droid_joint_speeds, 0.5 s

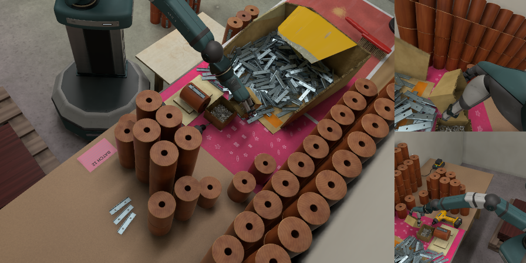R joints -51 55 62 15 35, 536 637 840, -10 43 -90, 91 40 9, 87, tips 15 -6 125, 21 100 126, 4 92 126. Torso joints 487. Camera 1257 301 1829, -51 13 -85, 5 99 13

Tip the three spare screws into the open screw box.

[-0.01, -0.09, 0.18, -0.08, 0.69, 0.25, 0.000, 0.000, 0.000, 0.000, 0.002, 0.001, 0.002, 0.002, 0.001, 0.000]
